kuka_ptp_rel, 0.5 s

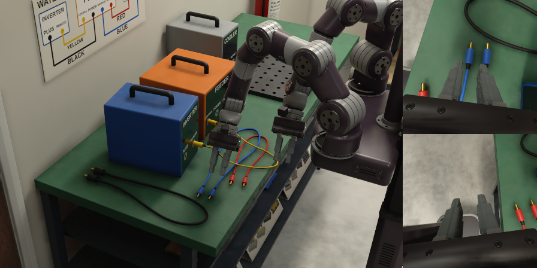R joints -51 -7 74 92 105 28 35, 214 162 1030, -8 63 -78, 99 11 -1, 26. L joints -16 41 32 92 127 -43 159, 406 216 951, -5 58 -81, 100 8 0, 26. Torso joints 830. Base. Camera -159 1493 2019, 37 -75 -55, -89 -45 2

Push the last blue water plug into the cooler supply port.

R: PTP_REL {A1 -0.08, A2 -0.12, A3 -0.03, A4 0.09, A5 0.03, A6 -0.05, A7 0.04}
L: PTP_REL {A1 4.89, A2 4.51, A3 3.38, A4 -3.82, A5 -7.49, A6 3.60, A7 4.27}
